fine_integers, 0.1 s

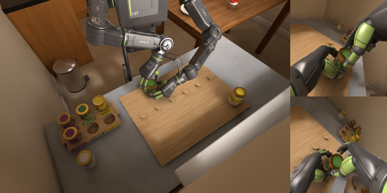R 445 -49 948, 0 0 -100, 47 -88 0, 68, tips 15 5 124, 24 88 125, 6 88 125, -10 39 63, -22 39 58. L 444 -40 893, -44 -75 -49, -86 51 0, 51, tips 14 -14 124, 24 -81 125, 7 -80 125, -10 -43 56, -22 -42 51. Base. Camera 979 -170 1650, -55 9 -83, 22 97 -4
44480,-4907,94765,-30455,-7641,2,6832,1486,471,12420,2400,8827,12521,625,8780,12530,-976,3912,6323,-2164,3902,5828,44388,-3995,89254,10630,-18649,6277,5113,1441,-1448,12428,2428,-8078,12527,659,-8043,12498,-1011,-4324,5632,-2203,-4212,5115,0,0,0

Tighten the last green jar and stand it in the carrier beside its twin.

44467,-4878,94794,-27994,-14162,-104,6798,1535,448,12424,2399,8847,12520,623,8800,12532,-976,3912,6523,-2084,3919,5961,44347,-3889,88983,10682,-18663,6233,3613,1528,-4618,11634,2212,-6434,12245,583,-6296,12019,-1050,-4281,5573,-2137,-4124,5190,-3,3,1
